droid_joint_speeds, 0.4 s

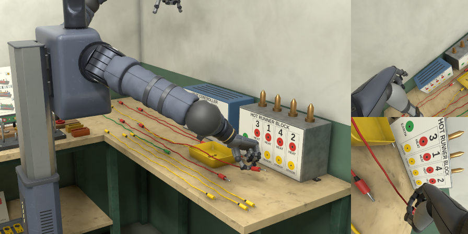R joints 55 60 -85 112 14 -70 50, 522 -335 912, 10 -51 -86, 98 20 0, 0, tips 18 38 107, 19 52 108, 7 44 67, -10 41 60, -22 40 54. L joints 127 49 -82 95 91 -98 46, 514 238 1406, 0 0 -100, -100 0 0, 72, tips 15 12 123, 15 -106 124, 6 -44 74, -10 -40 66, -21 -39 60. Torso joints 791. Base. Camera -403 -1475 1542, 46 84 -29, 87 -49 0

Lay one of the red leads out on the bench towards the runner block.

[-0.16, 0.06, 0.00, -0.36, -0.10, 0.31, 0.13, 1.00, 0.000, 0.008, -0.005, 0.002, -0.005, -0.004, 0.000, 0.000, -0.002, 0.000, 0.002, -0.004, -0.001, 0.001, -0.003, 0.00, 0.00, 0.00, 0.01, 0.00, 0.00, 0.00, 0.25, 0.000, 0.000, 0.000, 0.000, 0.000, 0.000, 0.000, 0.000, 0.000, 0.000, 0.000, 0.000, 0.000, 0.000, 0.000, 0.001, 0.000, 0.000, 0.000]
